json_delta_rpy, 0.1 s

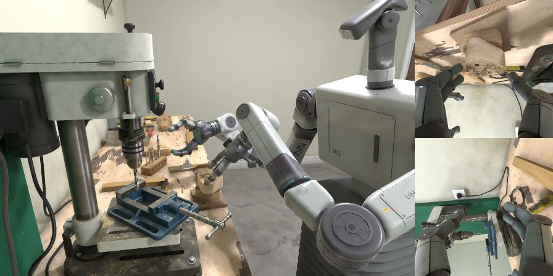R 608 -318 1028, 95 28 -10, -10 -3 -99, 70, tips 0 -44 146, 12 43 146, -12 43 147. L 514 -177 952, 57 -32 -75, 48 88 0, 80, tips 0 52 145, 12 -45 147, -12 -45 147. Camera 760 565 1338, -28 -90 -32, -95 30 -1

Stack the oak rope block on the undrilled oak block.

{"left": {"position": {"x": -1.5, "y": 1.2, "z": 18.0}, "grip": 0.86, "thumb": {"thumb_x": 0.0, "thumb_y": 1.8, "thumb_z": 1.1}, "index": {"index_x": 0.0, "index_y": -4.8, "index_z": 0.3}, "middle": {"middle_x": 0.0, "middle_y": -4.9, "middle_z": 0.3}}}
